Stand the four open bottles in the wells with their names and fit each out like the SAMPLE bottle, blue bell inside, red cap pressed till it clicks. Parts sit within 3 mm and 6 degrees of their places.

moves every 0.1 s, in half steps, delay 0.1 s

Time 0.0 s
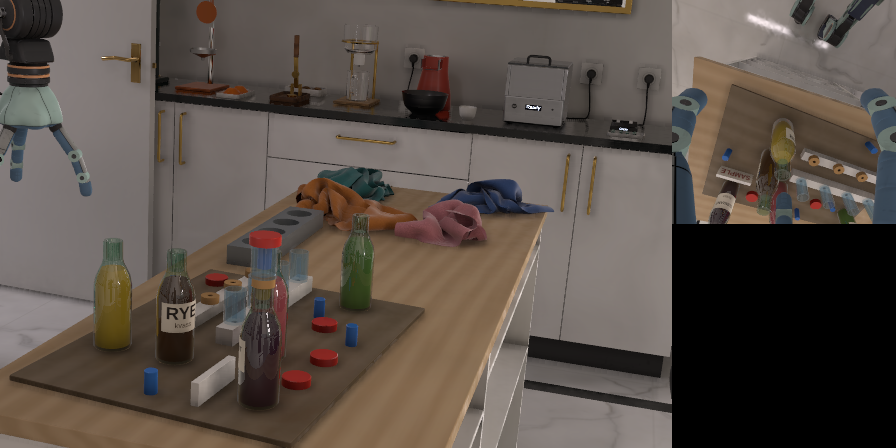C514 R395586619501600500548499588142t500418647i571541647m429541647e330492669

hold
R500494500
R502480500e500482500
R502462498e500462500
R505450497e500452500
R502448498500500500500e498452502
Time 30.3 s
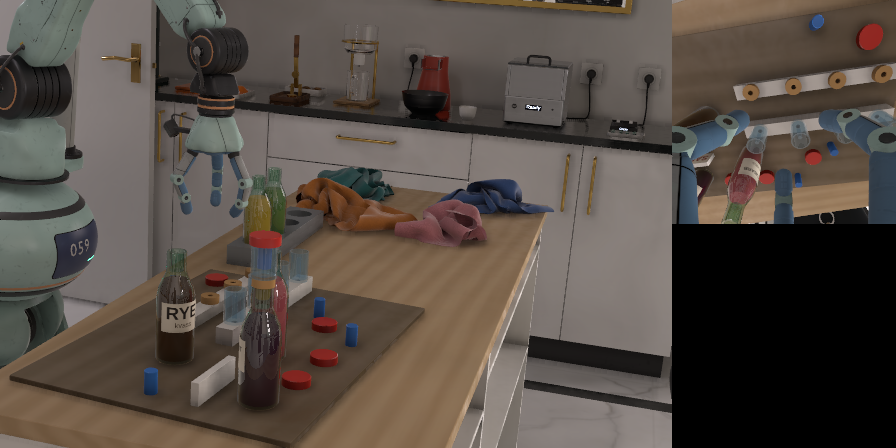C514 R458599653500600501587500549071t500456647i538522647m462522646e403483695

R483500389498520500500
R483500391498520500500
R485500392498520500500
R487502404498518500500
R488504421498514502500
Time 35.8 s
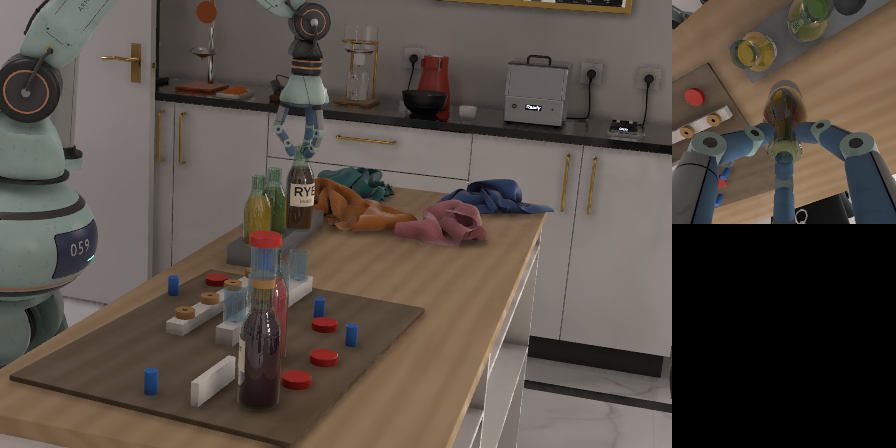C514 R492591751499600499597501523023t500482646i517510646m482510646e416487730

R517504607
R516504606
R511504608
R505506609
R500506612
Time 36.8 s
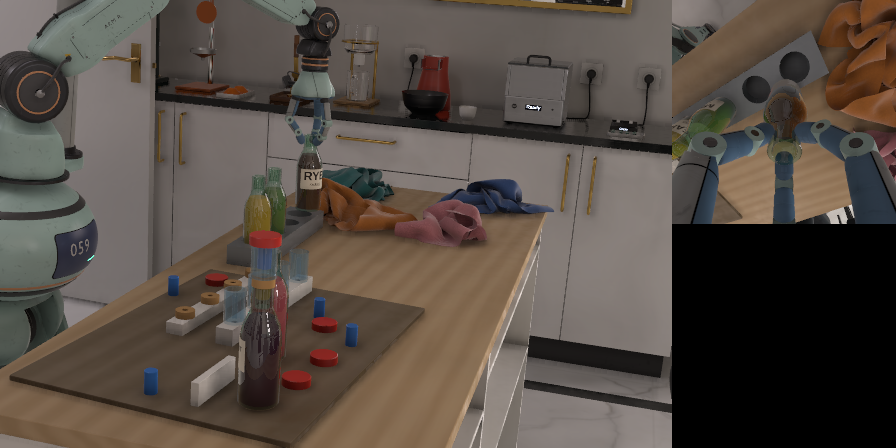C514 R494595808499600499597501523023t500482646i517510646m482510646e426505759

R492506531
R496504513
R499500504
hold
hold
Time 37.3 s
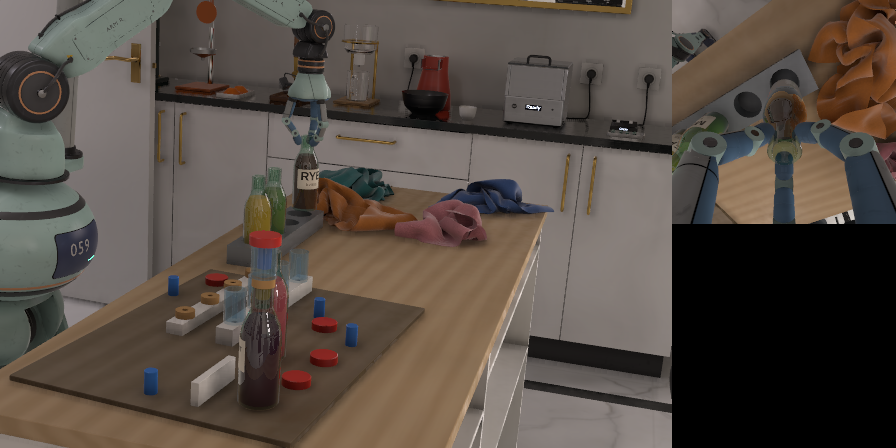C514 R492597815500600500597500523023t500482646i517510646m482510646e426508764

hold
hold
hold
R498494498
hold
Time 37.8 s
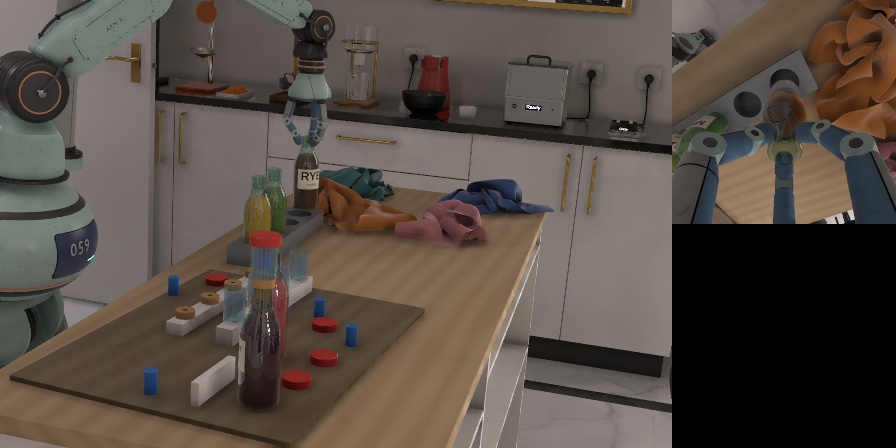C514 R492597815500600500597500523023t500482646i517510646m482510646e426508764

hold
R500498500
hold
R495500503
R490502508
R487504514
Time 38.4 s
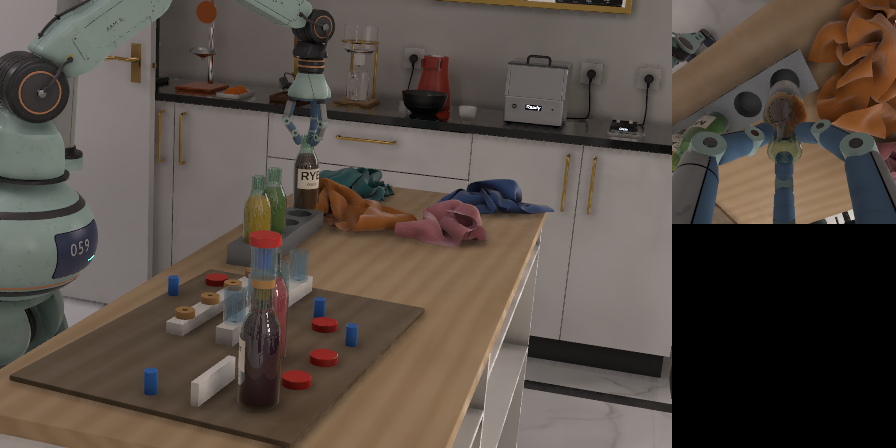C514 R492597815500600500597500523023t500482646i517510646m482510646e426507764

R485504516
R488506512
R495506505
R500506500
R500508498
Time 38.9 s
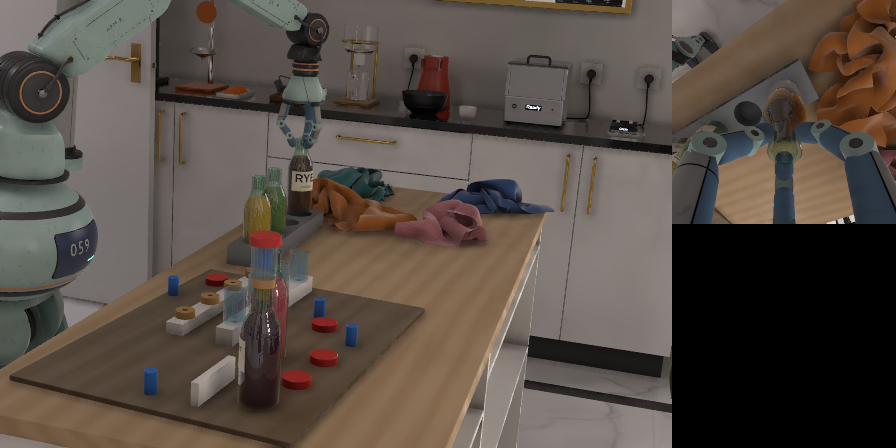C514 R489599818500600500597500523023t500482646i517510646m482510646e425508766

R500510498
R500512500
R500514500
R498516500
R498514500
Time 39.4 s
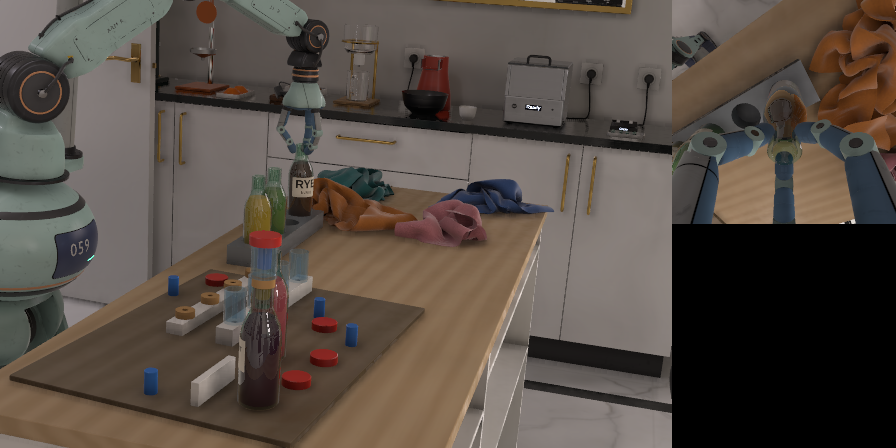C514 R489603818500600500597500523023t500482646i517510646m482510646e426509766

R500514500
R500514500
R500514500
R500512500i478484485m522486486
R500508498
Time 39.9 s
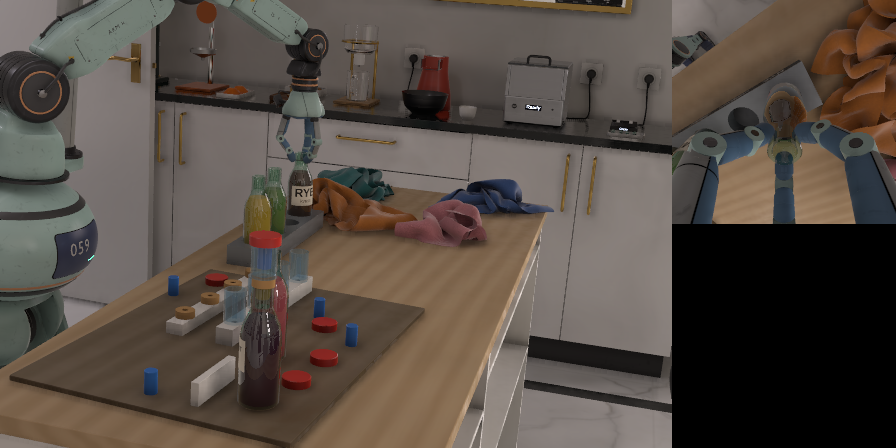C514 R489608818500600500597500523023t500482646i517510646m482510646e427511767

hold
R498502500
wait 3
R500498500
hold
hold
R500498500
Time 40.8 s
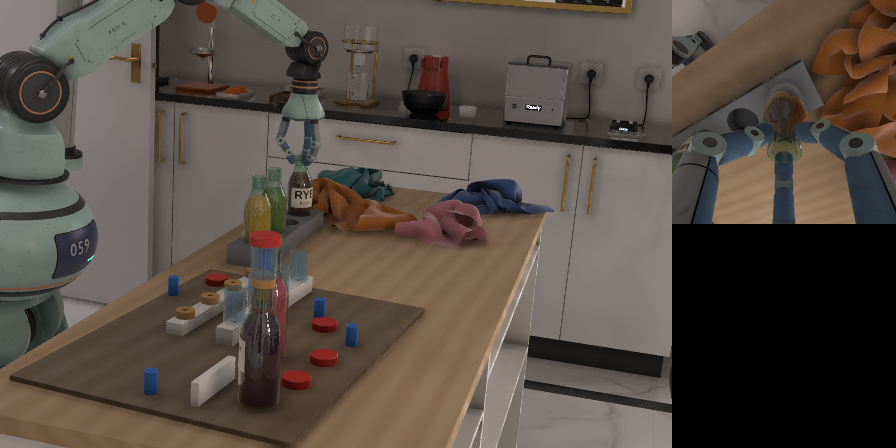C514 R489609817500600500597500523023t500482646i517510646m482510646e427511767

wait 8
R500500500t500515493i482487489m519489489
R500506500500498500500t500506498i493495497m507495497
Rt500499500i501500500m499500500
R498502500500500500500t500497500i503501500m498501500
R498498500t500495500i504502500m496502500
R498488498t500483500i514507500m486508500
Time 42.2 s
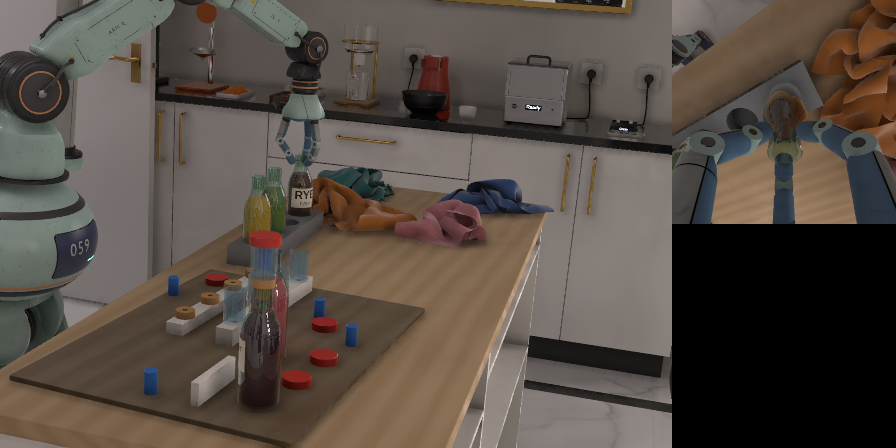C514 R489609817500600500597500523028t500479647i519511647m480511646e427511767

R499468492t500477500i520511500m477514499
R501456484t500481500i516510500m483510500
R500462465m492505500
R499474447t500497500i503502500
R499486425
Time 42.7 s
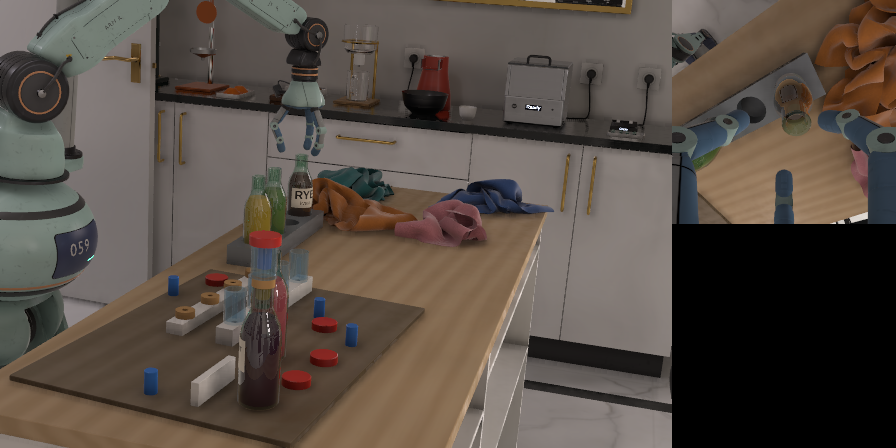C514 R489601812500600500597500523072t500456647i537522647m461523646e425506763

R498496406
R499500394
R497500390
R498500388
R497498390
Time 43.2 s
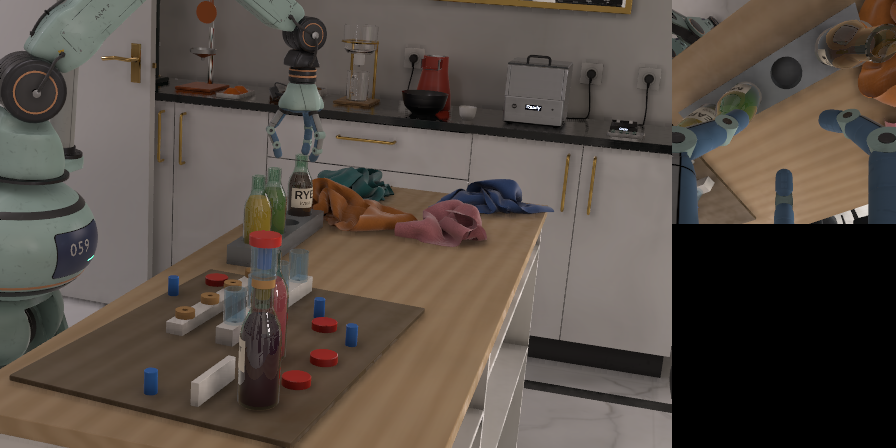C514 R489599785500600501597499523072t500456647i538522647m462522646e422495749

R497498390
R497500390
R497500390
R498500388498500502500
R499500392
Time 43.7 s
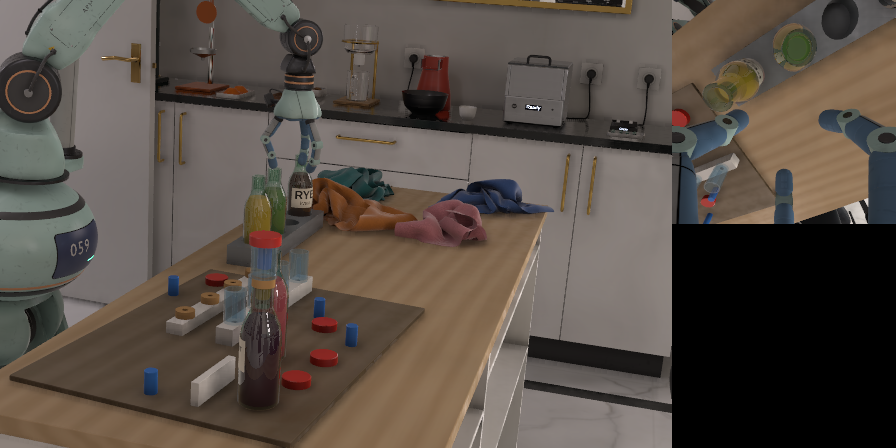C514 R488599755500600501597499523072t500456647i538522647m462522646e418489735

R499500392
R499500392
R497500392
R497498392
R497498390
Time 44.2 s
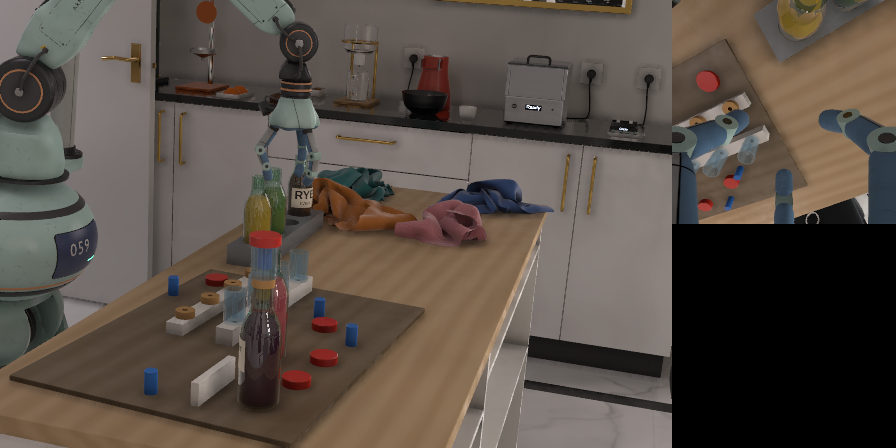C514 R488599724500600501597500523072t500456647i538522647m462522646e416486723

R499500392
R499502392
R499500392
R499498390
R497500390
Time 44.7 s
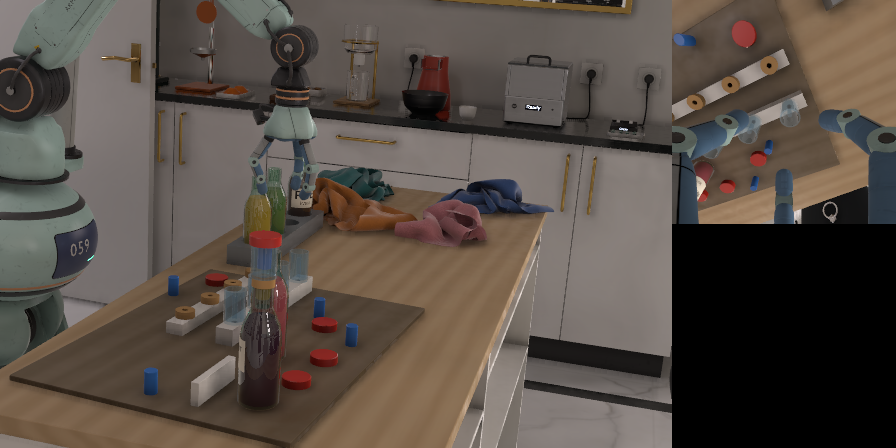C514 R487599694500600501597500523072t500456647i538522647m462522646e416487711

R497500392
R499500394
R499500392
R498500388
R498500388
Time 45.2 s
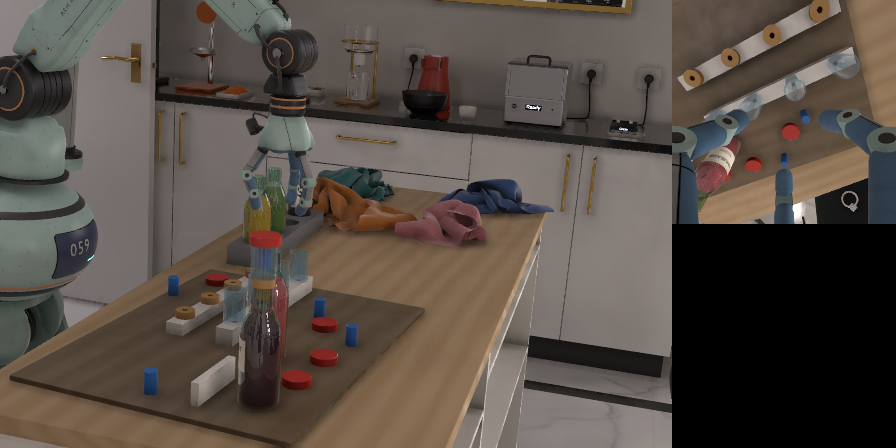C514 R487599664500600500597500523072t500456647i538522647m462522646e418492698

R499500390
R499500390
R497500390
R499500394
R498502408
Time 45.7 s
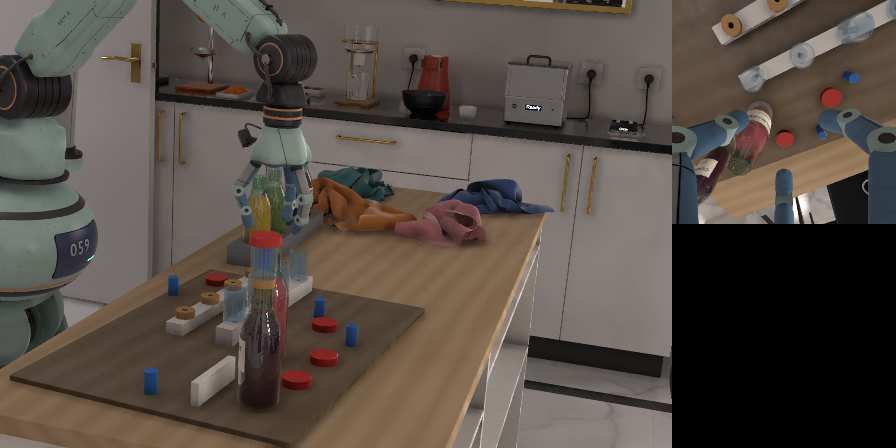C514 R486599634500600500597500523072t500456647i538522647m462522646e421501683

R499504425
R500504445498502500500
R500504464
R501502482
hold
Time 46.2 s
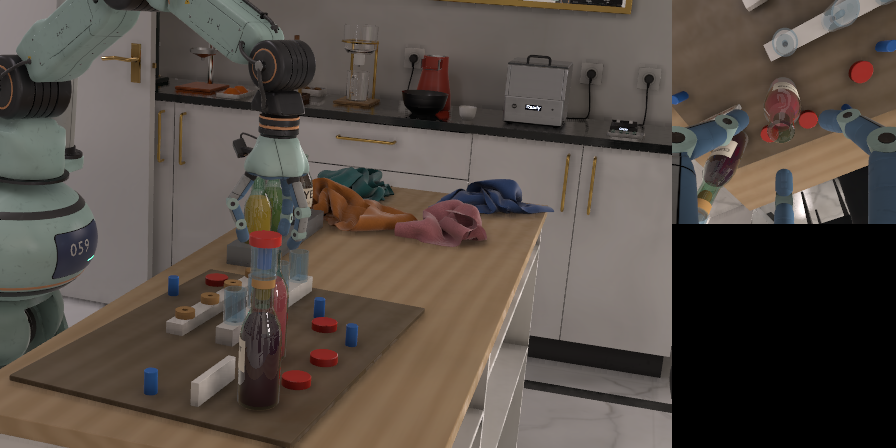C514 R486600618500600500597500523072t500456647i538522647m462522646e423511673

R500500500500500500500
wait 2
R500518498t500506500i495497500m505497500
R498536498t500512500i489494500m510494500
R498538498t500512500m510494500
R500530498t500513500i489494500m510494500
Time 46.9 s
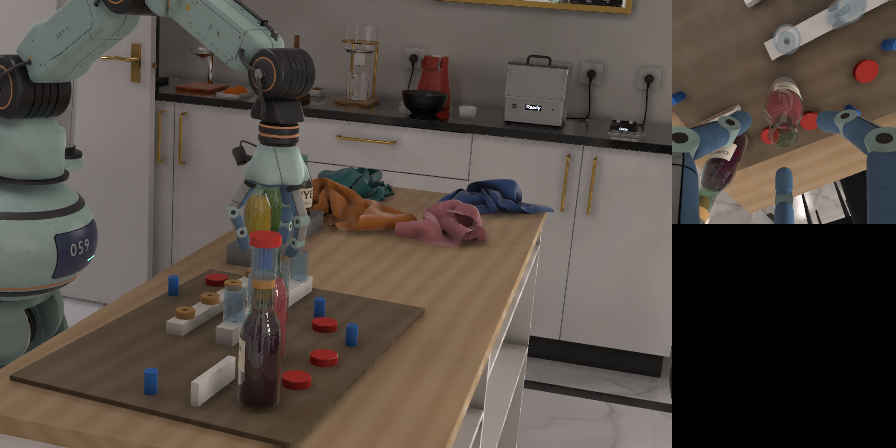C514 R486604617500600500597500523063t500461647i534520647m465520647e424513672

R500520500t500513500i489494500m510494500
R500510500t500513500i489493500m510494500
Rt500506500i493496500m510494500
Rt500505500i495497500m504497500
Rt500500499i499499500m504498500
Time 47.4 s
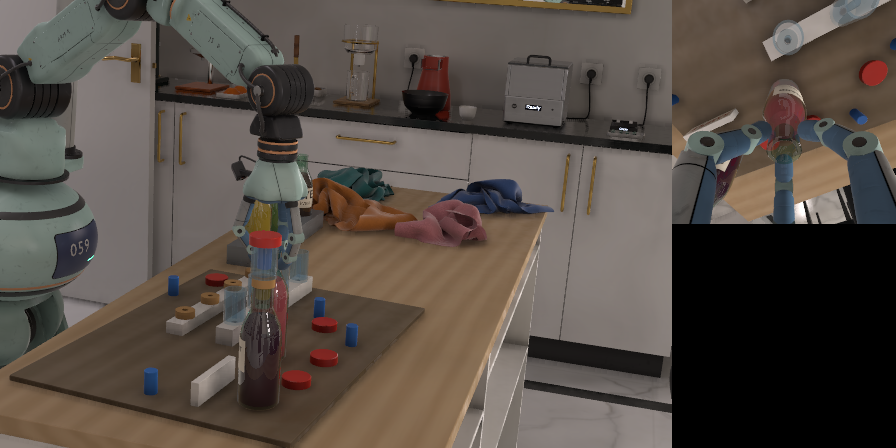C514 R486608617500600500597500523028t500479647i519511647m480511647e424515671

Rt500511496i488493494m510494495
Rt500518491i478487487m520489488
Rt500522489i474485483m523487485
R500498500t500519490i476486485m521488486
R500492502m521488487
R501482504
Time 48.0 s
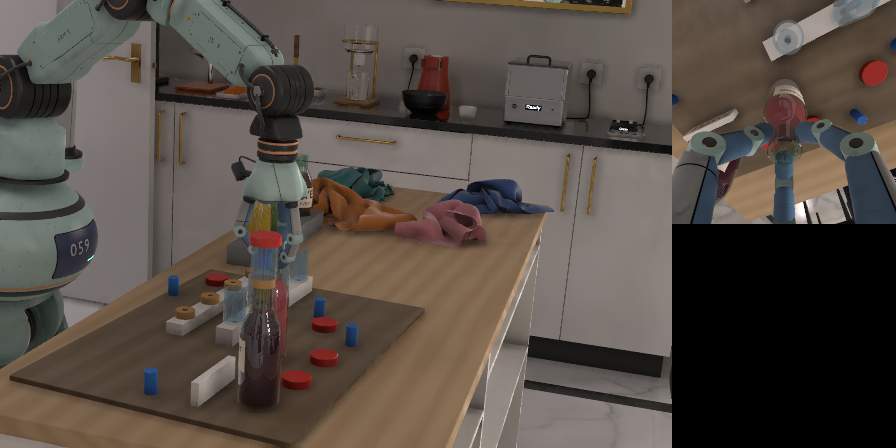C514 R486609617500600500597500523023t500481646i517510646m483510646e424515671

R503464515t500520490i475485484m522487486
R505452531500502500500
R508442556500504500500
R513438577500504500500
R515436588500504500500
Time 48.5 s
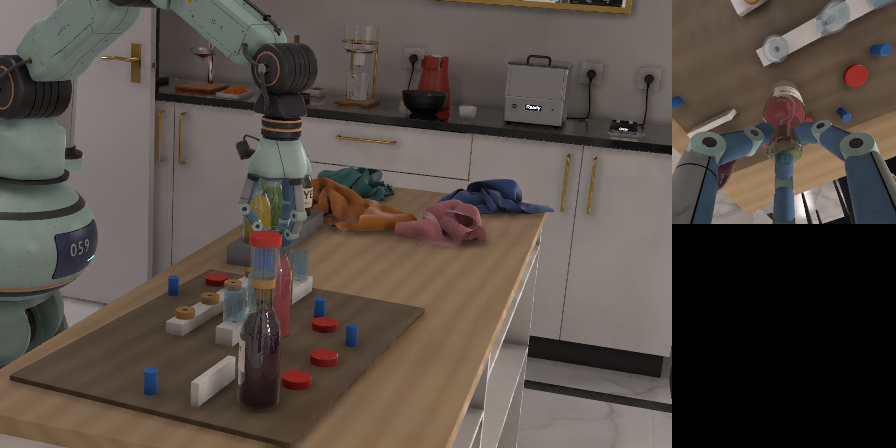C514 R487599624500600500598500521023t500481646i517510646m483510646e423508676

R516440590500506502500
R520448591502506502500
R522462593502506500500
R523478600502506500500t500519490i476485484
R526490606500506500500
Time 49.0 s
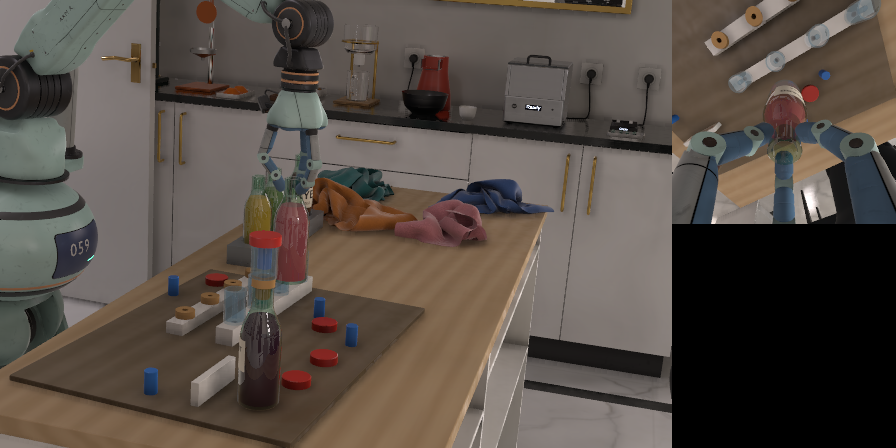C514 R492585648500600500599500516023t500481646i517510646m483510646e420496690

R527498609500506500500
R528498605502506498500
R528498605502506498500
R530496605500506500500
R530496605500506500500
